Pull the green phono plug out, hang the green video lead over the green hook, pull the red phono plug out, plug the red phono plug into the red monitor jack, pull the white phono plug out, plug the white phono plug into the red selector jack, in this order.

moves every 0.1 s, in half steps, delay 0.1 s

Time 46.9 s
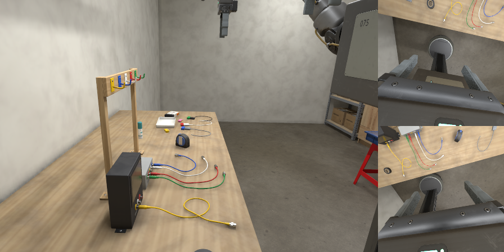C518 R531486493500600500506500600110e590417517 L568478389500600500506500600110e585401323

hold
B505500505
R500500500 B518500517
B529501529
L484504496 B531501532
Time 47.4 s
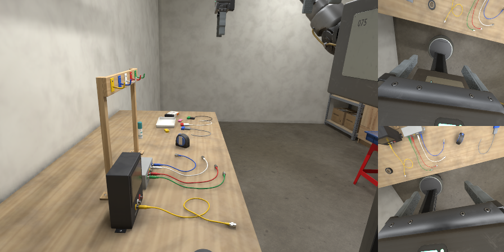C518 R526485490499600500503500600110e584417516 L566477387499600500503500600110e583401322

R482506494 B522500522
hold
hold
hold
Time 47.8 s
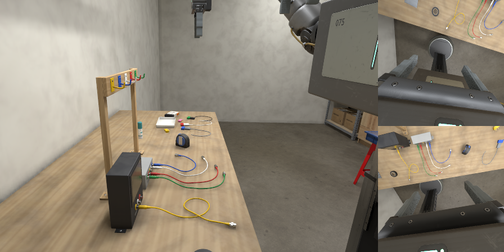C518 R507487482501600500497500600110e567417511 L553479381501600500497500600110e579401318

hold
hold
hold
hold
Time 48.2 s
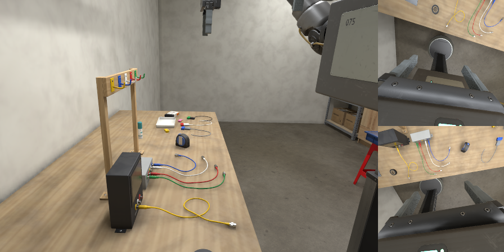C518 R514485484499600500498500600110e568417512 L560477383499600500498500600110e580401318

hold
hold
hold
hold
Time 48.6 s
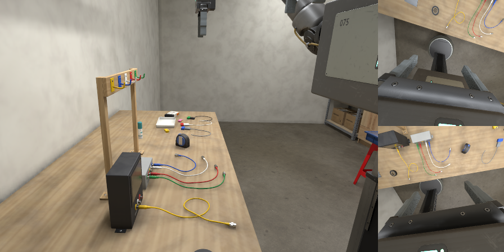C518 R511486483500600500497500600110e567417511 L557478383500600500497500600110e579401318

R503504518500502500460e515498511
R502508541498504500460e532494521
R514510571497508503460e554490534
R530508593498512507460e569490542
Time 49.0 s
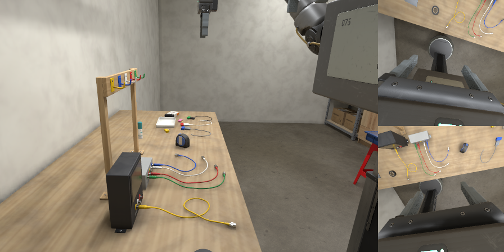C518 R512487488499600499499501600086e570417513 L557478382500600500497500600110e580401318

R541506609498512507460e570502554
R539508612498512507460e568510555
R535514613498514507463e565514551
R530522610497514505500e560526555
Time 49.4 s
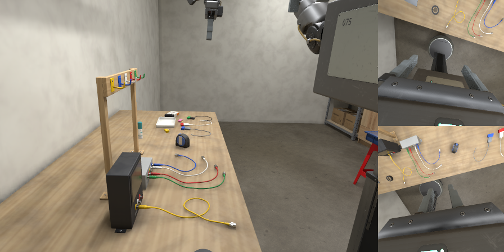C518 R520489510494600497508503600028e583417523 L558478383500600500497500600110e579401318

R533530605497514505500e552544565
R537540602497514505500
R542552599497514505500
R544564592495512505500
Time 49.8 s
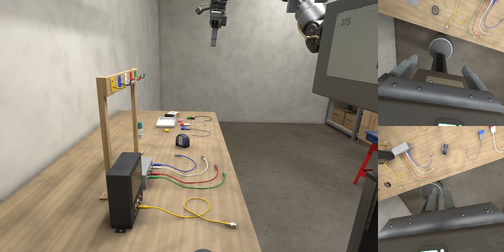C518 R526496531490599495517507598013e595424535 L557478382500600500497500600110e579401318

R543576580495512503500
R540586566494512501500
R537596555496510501500
R534602543496510501500
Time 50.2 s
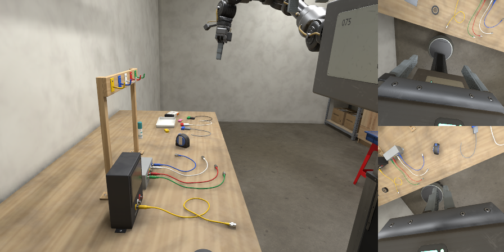C518 R535511546487599491525512596013e604439548 L557478383500600500497500600110e579401318

R527610526496508501500
R519616512494508500500
R508616492494506500500
R500614477496504499500
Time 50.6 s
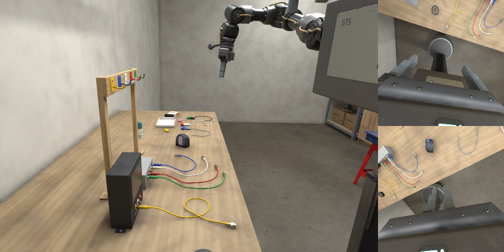C518 R540533551486598488530516594013e609459557 L558478383500600500497500600110e579401318

R494610462496502499500
R488608452496502499500
R483602442498502499500
R477596436498500499500e460642498
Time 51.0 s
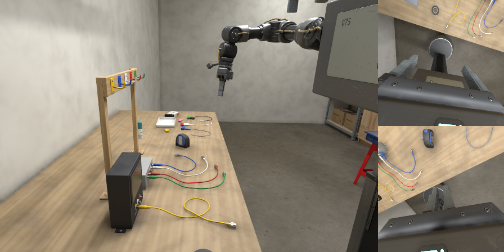C518 R538555543487598485532519593013e607475560 L557478382500600500497500600110e579401318

R471588427e451628488
R465580418498498499500e446596481
R463572411500496498500e438572477
R459564405500496500500e433560472
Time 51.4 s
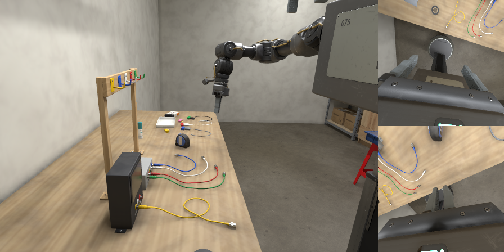C518 R532573528488598483531520593013e598500558 L557478383500600500497500600110e579401318

R457556404500496500500e430550468
R456554402500496500500e425540466
R454548402500494502500e420532461
R452540401502492501500e416526455
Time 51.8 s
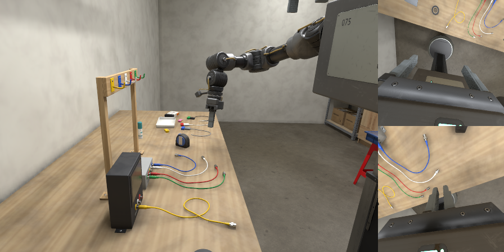C518 R523585509489598483528520594013e584511552 L557478383500600500497500600110e579401318

R451534397502492501500e410518449
R448528396505492503500e407506443
R448520396505492503500e404494438
R444512397505492505500e404488432
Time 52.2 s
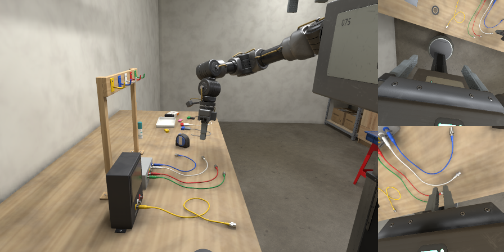C518 R513591489489598485523518596013e566514542 L557478383500600500497500600110e579401318

R443506397508490506500e403486422
R439500400508490506500e410486416
R433492402510490508500e414486406
R430486406511490510500e419474403
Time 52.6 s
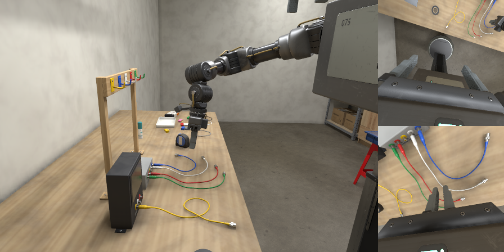C518 R501592468486598488516514598013e547512526 L557478383500600500497500600110e579401318

R424478412513488511500e424470398
R419472420514488513500e434472397
R414480423514488513500e443478393
R414496429514490513500e457492396
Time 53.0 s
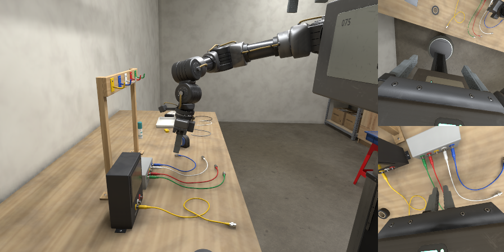C518 R486588451479598496507506600013e532507507 L557478382500600500497500600110e579401318

R430538452511492510500e476520413 L500500500
R450574476e492542438
R469580493e505550464
R484560502e507538480
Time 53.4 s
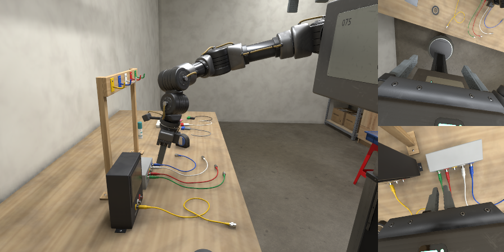C518 R473597442475597501503500600013e526509488 L557478382500600500497500600110e579401318

R493538504
R497524503
R498514499
hold
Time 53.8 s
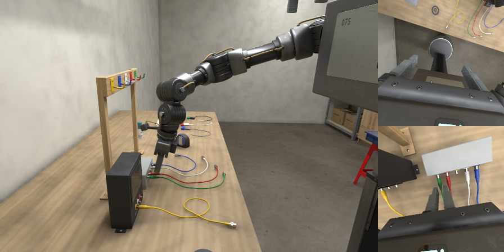C518 R471604443475597501503500600013e527515485 L557478383500600500497500600110e579401318

R500502500
R500502502
hold
R500500500
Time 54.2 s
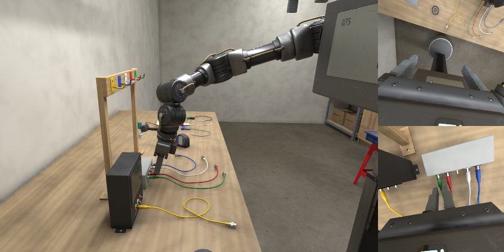C518 R471605443474597501503500600013e527515485 L557478383500600500497500600110e579401318

hold
hold
hold
R494512500
R489522497
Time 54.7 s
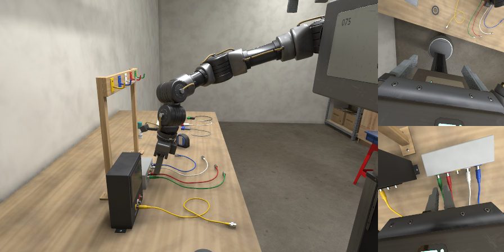C518 R471605443474597501503500600013e527515484 L557478382500600500497500600110e579401318

R489530497
R491528498
R494526500
R494524501
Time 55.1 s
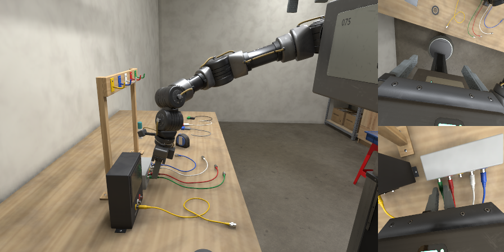C518 R469610442475597500503500600013e527518481 L557478382500600500497500600110e579401318

R494516501
hold
hold
R502498500500500502487
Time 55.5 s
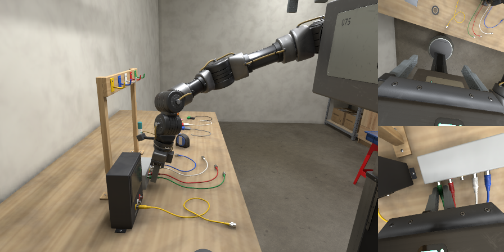C518 R468613442475597501503500600013e528520479 L557478383500600500497500600110e579401318

hold
hold
hold
hold
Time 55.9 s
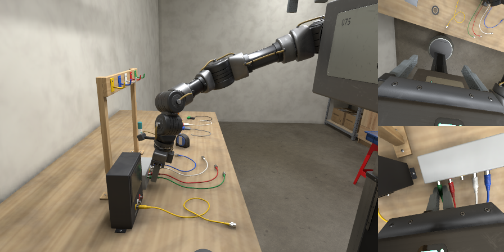C518 R468613442474596501503500600009e528520479 L557478383500600500497500600110e579401318

hold
R508500500
R516500500
R524500498
R532500498
R545500497
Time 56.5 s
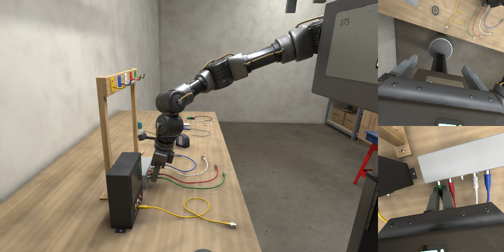C518 R468613442472596501503500600009e528520481 L556478383500600500497500600110e579401318

R549500498
R529498499
hold
hold
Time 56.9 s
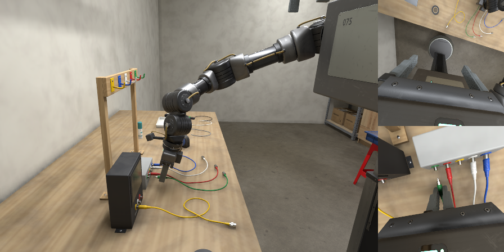C518 R476613442473596501503500600009e529521485 L558478382500600500497500600110e579401318

hold
hold
R501496498
R502494500
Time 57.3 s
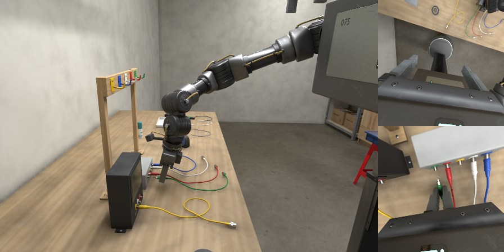C518 R475613442474597501503500600009e529521485 L557478383500600500497500600110e579401318

R506484500
R515470502
R523446502502496501500e493464531
R526426506505490503500e492454535
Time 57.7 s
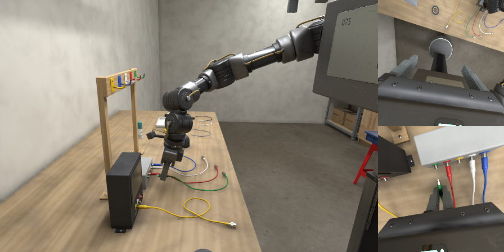C518 R477610442474596501503500600009e529520487 L557478382500600500497500600110e579401318

R525406508510482506500e492448535
R519398512513474511500e492440533
R512394514518468514500e488422526
R510396514518466514500e486400516
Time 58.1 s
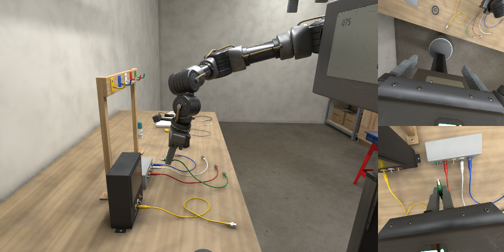C518 R481593443468595503492495599009e528510494 L557478383500600500497500600110e579401318

R508396516518468514500e486378512
R510396516518468514500e489366505
R510396516520466513500e498374500
R510394514520466513500e509376504
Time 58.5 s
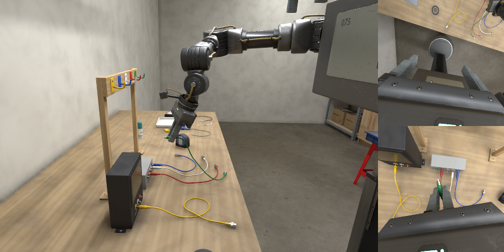C518 R483573446458590505471481594009e526488497 L557478383500600500497500600110e579401318

R510394516518466514500e516392506
R508396516518468514500e523396511
R505398521519468516500e529404517
R503400526520468515500e536416526
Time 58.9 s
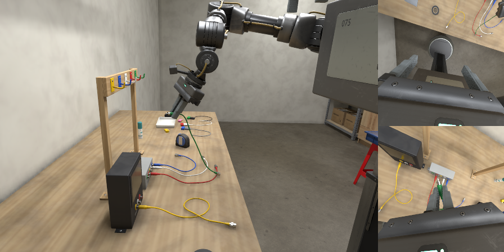C518 R485551449447585505453466581009e529466499 L557478382500600500497500600110e579401318

R495404536520468513500e542434543
R485408547520468513500
R475416564520470513500
R467424579520472513500
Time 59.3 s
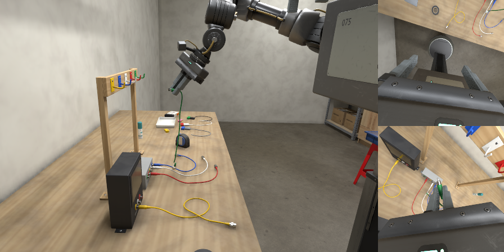C518 R484532456438578504441450564009e537452507 L557478382500600500497500600110e579401318

R457438590519476512500
R452450595519478512500
R447458598518482512500
R445462601517482510500
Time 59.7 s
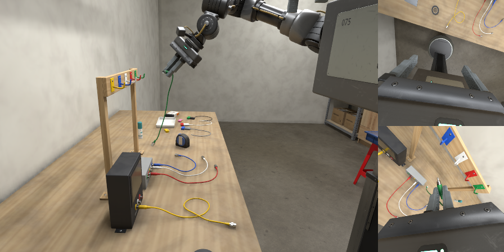C518 R476519473432573502436438545009e548452524 L557478383500600500497500600110e579401318

R445464601517484510500
R449466598517484510500
R455468588515486509500
R460472576512486507500
